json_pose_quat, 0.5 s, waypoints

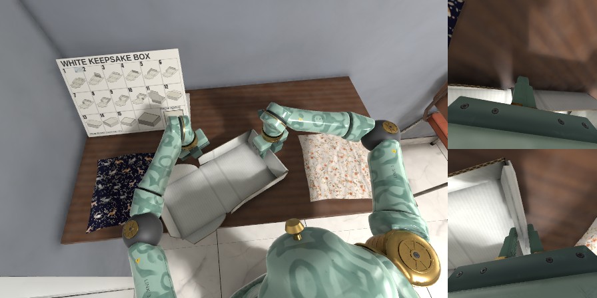R 560 -216 38, -1 1 -100, 8 -100 -1, 22. L 673 3 27, 1 -21 -98, 7 -98 21, 0. Base. Camera 270 90 764, 45 -21 -87, -46 -89 -2
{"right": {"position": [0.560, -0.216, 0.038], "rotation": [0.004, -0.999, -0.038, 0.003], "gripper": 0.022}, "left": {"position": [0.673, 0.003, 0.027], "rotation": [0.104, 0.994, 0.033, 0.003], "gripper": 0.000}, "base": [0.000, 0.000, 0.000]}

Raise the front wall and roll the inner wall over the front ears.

{"right": {"position": [0.561, -0.222, 0.033], "rotation": [-0.001, -0.999, -0.038, 0.004], "gripper": 0.014}, "left": {"position": [0.673, 0.003, 0.026]}, "base": [0.000, 0.000, -0.001]}
